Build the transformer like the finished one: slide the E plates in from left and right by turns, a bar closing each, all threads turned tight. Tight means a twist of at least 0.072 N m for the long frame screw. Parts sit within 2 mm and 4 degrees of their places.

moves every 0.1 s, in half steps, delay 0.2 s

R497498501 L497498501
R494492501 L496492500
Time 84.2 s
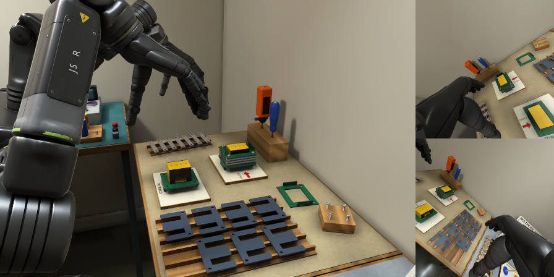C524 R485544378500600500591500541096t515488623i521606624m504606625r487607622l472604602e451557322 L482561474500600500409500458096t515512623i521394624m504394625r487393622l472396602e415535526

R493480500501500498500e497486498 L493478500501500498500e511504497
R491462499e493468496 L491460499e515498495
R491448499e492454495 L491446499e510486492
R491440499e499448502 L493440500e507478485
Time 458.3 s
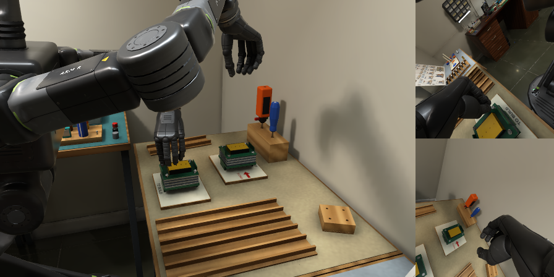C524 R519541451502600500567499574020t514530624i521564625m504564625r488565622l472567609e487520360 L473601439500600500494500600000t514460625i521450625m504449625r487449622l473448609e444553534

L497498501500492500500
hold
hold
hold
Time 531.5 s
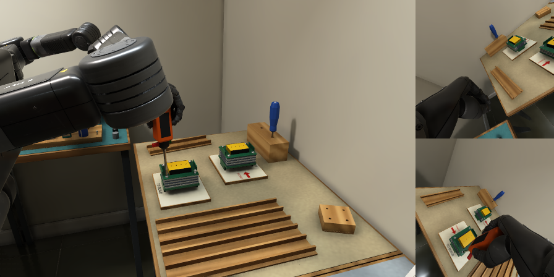C524 R471573441503600495574501567034t525523624i519573626m503570625r487568621l472568609e478523351 L429578519501600500405501469000t514459625i521449626m504448625r487449622l473447609e331546531

Rt499537486i501475493m501490497r500498500
R499510494499494502500t498537486
R499508494499484502500
R499506494t496537486r500497500
R500504496
R500502496499498502500t494537486m501490497
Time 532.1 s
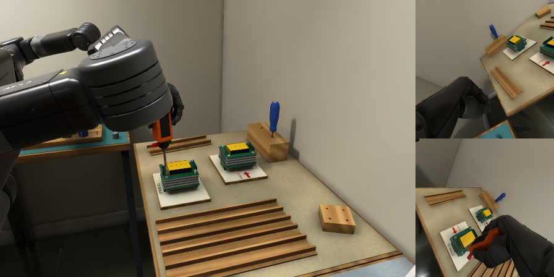C524 R471573441504600496570500572034t524523624i520573626m503570625r487568621l472568609e478524349 L429578519501600500405501469000t514459625i521449626m504448625r487449622l473447609e331546531

R499498497
R499492497t494537486r501496499
R499488497499500502500
R499482497t495537485
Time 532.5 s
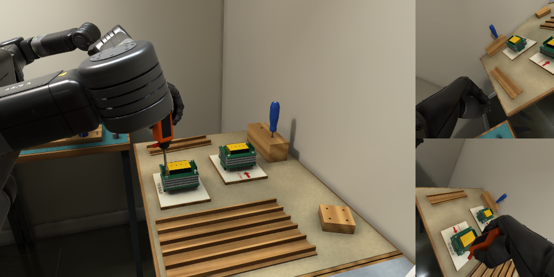C524 R471572440503600495569501573035t521522624i520573626m503571625r487569622l472568609e478524349 L429578519501600500405500469000t514459625i521449626m504448625r487449622l473447609e331546531

R499478497
R499476497
R501478498t497538485i500477493m501489496
R506482501500506500500
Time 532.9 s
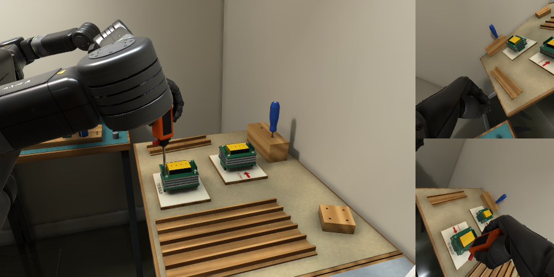C524 R471570440503600495569502573036t518521624i520572626m503571625r487570622l472568609e478523349 L429578519501600500405500469000t514459625i521449626m504448625r487449622l473447609e331546531

R516486505500514500500
R527490510500524500500
R538494514500534500500
R543496518501540498500t497538485e493486541
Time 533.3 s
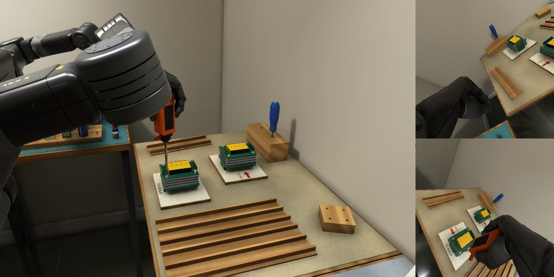C524 R473567441502600495573502568036t516521624i520572626m503572625r487571622l472568609e477521350 L429578519501600500405501469000t514459625i521449626m504448625r487449622l473447609e331546531

R545496519501540498500e492486547
R545496519498540499500e492488542
R543496515500538500500e492492542
R531500510500528500500
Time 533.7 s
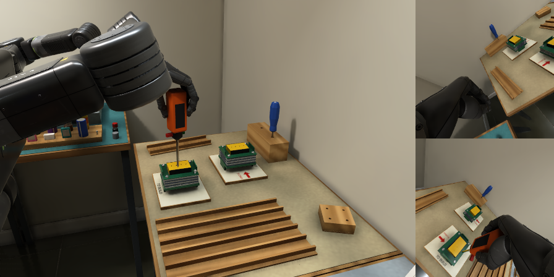C524 R481567445501600495588502547036t514521624i520571625m503572625r487572622l472568609e476519356 L429578519501600500405500469000t514459625i521449626m504448625r487449622l473447609e331546531

R519500507501518498500
R509502501
hold
R499498497500502500500
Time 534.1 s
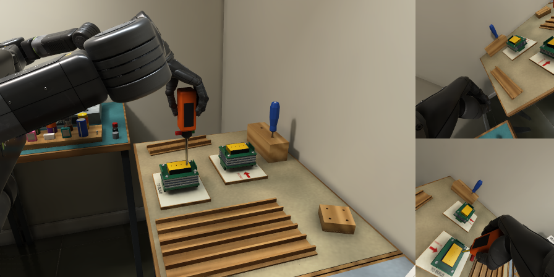C524 R487567447500600494595502531036t513520624i520571625m503572625r487572622l472568609e475519363 L430579519501600500405500469000t514459625i521449626m504448625r487449622l473447609e331546531

Rt501539486i500479494
hold
hold
hold
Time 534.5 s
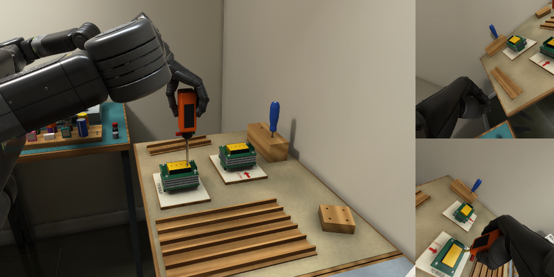C524 R487568447500600494595502530036t513521624i520571625m503572625r487572622l472568609e475519363 L429578519501600500405500469000t514459625i521449626m504448625r487449622l473447609e331546531

hold
hold
hold
hold
Rt502539486
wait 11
Rt503539486r500492497
hold
hold
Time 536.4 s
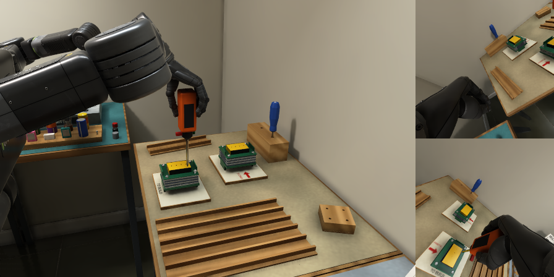C524 R487568447500600494595502530036t514520624i520571625m503572625r487572622l472568609e475519363 L429579519501600500405500469000t514459625i521449626m504448625r487449622l473447609e331546531

Rr501494498
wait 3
R502496497
R512500496499500497500
R520504494
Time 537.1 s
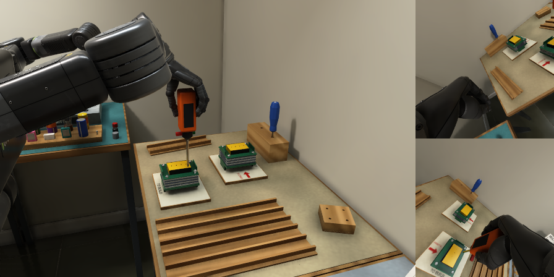C524 R487568447500600494595502530036t515520624i520571626m503572625r487572621l472568609e475519363 L429579519501600500405500469000t514459625i521449626m504448625r487449622l473447609e331546531

R520510494499498497500
R515510495
R507508497
R501504498
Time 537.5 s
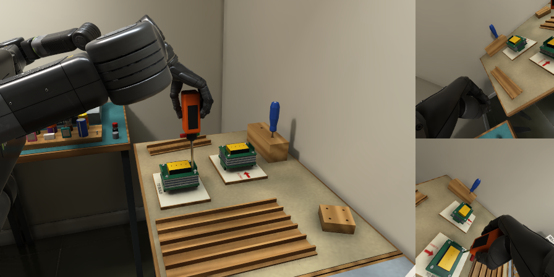C524 R490569447501600494595501530036t515520624i520571626m503572625r487572621l472568609e476520363 L429579519501600500405500469000t514459625i521449626m504448625r487449622l473447609e331546531

R498504499
R498504499
R499508497
R500510496m501489497r500495499
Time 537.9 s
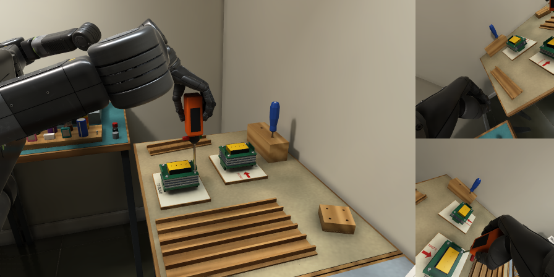C524 R491571447502600494595500531036t515520624i520571626m503571625r487572621l472568609e476521363 L429578519501600500405500469000t514459625i521449626m504448625r487449622l473447609e331546531

hold
R500510496
hold
hold
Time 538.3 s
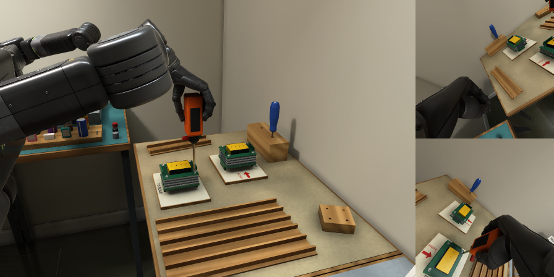C524 R491571447502600494595500531036t515520624i520571626m503572625r487572621l472568609e476521363 L429578519501600500405501469000t514459625i521449626m504448625r487449622l473447609e331546531

R500512496
hold
hold
hold
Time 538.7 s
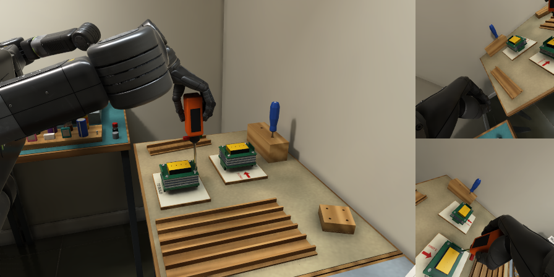C524 R492571447502600495595499531036t515521624i520571625m504572625r487572621l472568609e476521362 L429579519501600500405501469000t514459625i521449626m504448625r487449622l473447609e331546531

R499512497
hold
hold
hold
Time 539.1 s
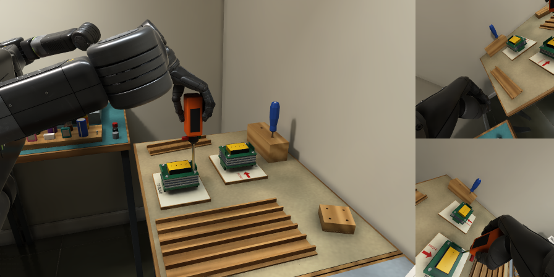C524 R491571447502600494595500531036t515521624i520571625m504572625r487572621l472568609e476521363 L429578519501600500405501469000t514459625i521449626m504448625r487449622l473447609e331546531

hold
hold
hold
R500512496
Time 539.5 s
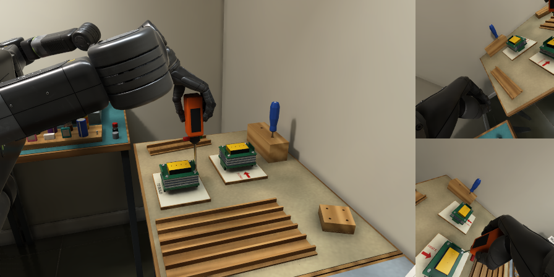C524 R492571447503600494595499531036t515521624i520571626m504572625r487572621l472568609e476522363 L429578519501600500405501469000t514459625i521449626m504448625r487449622l473447609e331546531

hold
hold
hold
hold
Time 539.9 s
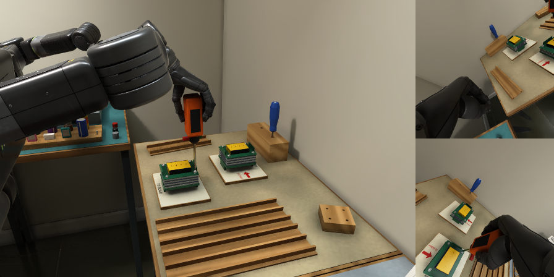C524 R491571447502600495595499531036t515521624i520571625m504572625r487572621l472568609e476522363 L429578519501600500405501469000t514459625i521449626m504448625r487449622l473447609e331546531

hold
R500512496
Rt501539486
hold
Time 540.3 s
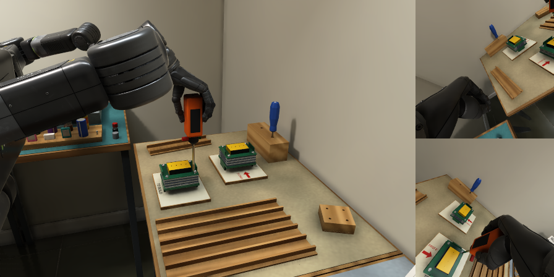C524 R491571447502600494595500531036t515521624i520571625m504572625r487572621l472568609e476522363 L429578519501600500405501469000t514459625i521449626m504448625r487449622l473447609e331546531

hold
hold
R499512497
hold
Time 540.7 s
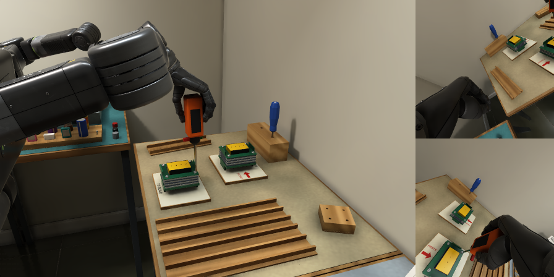C524 R492572447503600494595499531036t515521624i520571625m504572625r487572621l472568609e476522362 L429578519501600500405501469000t514459625i521449626m504448625r487449622l473447609e331546531

hold
hold
hold
R498512496
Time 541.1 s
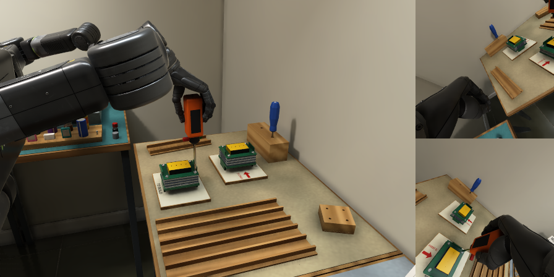C524 R491572447502600495595500531036t514521624i520571625m504572625r487572621l472568609e476522363 L429578519501600500405501469000t514459625i521449626m504448625r487449622l473447609e331546531

hold
R500512496
hold
hold
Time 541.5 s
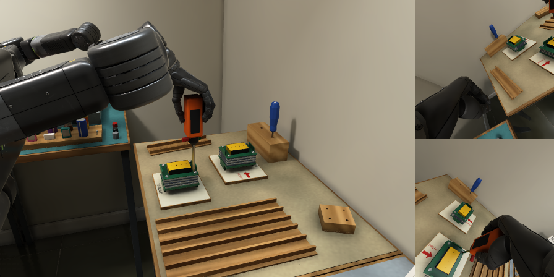C524 R491572447502600494595500531036t514521624i520571625m504572625r487572622l472568609e476522363 L429578519501600500405501469000t514459625i521449626m504448625r487449622l473447609e331546531

hold
R498512496
hold
hold
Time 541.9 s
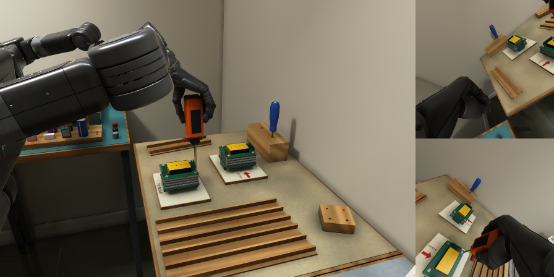C524 R492572447503600494595499531036t514521624i520571625m504572625r487572621l472568609e476522362 L429578519501600500405501469000t514459625i521449626m504448625r487449622l473447609e331546531

R500512496
hold
hold
R499506497
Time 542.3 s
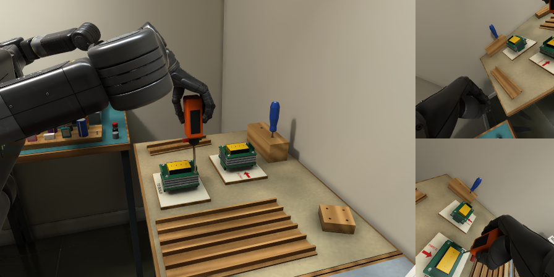C524 R491573447502600494595500531036t514521624i520571626m504572625r487572621l472568609e476522363 L429578519501600500405501469000t514459625i521449626m504448625r487449622l473447609e331546531

hold
hold
R502506497
hold
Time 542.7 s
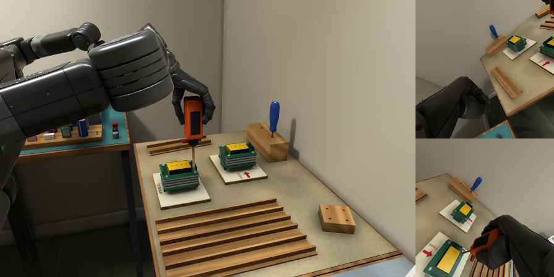C524 R491573447502600494595500531036t514521624i520571626m504572625r487573621l472568609e476522363 L429578519501600500405501469000t514459625i521449626m504448625r487449622l473447609e331546531

hold
hold
R501508498
hold
